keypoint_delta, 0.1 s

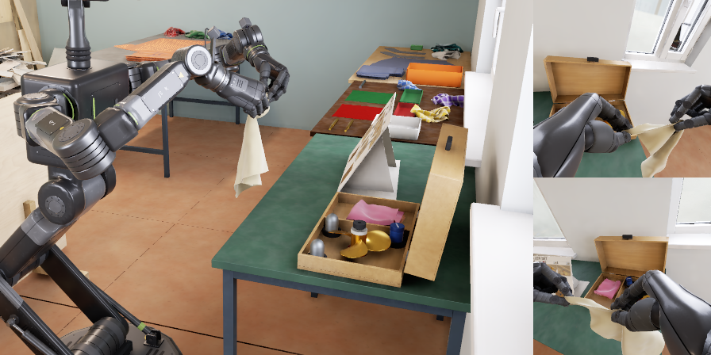R -21 366 1431, 18 71 68, 96 1 -27, 0, tips 16 38 126, 25 50 126, 6 50 126, -10 41 62, -21 40 56. L 12 367 1550, -20 68 -70, -96 0 27, 0, tips 14 -43 125, 25 -51 126, 8 -50 126, -10 -43 56, -22 -42 51. Base. Camera 1556, 1 36 93, 100 -2 0

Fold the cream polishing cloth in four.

R500499497500501500500501499t499509498i498496499m500497498r500500500l500500500 L501500502501499501501499501t503480492i496512495m497510494r500500500l501501501
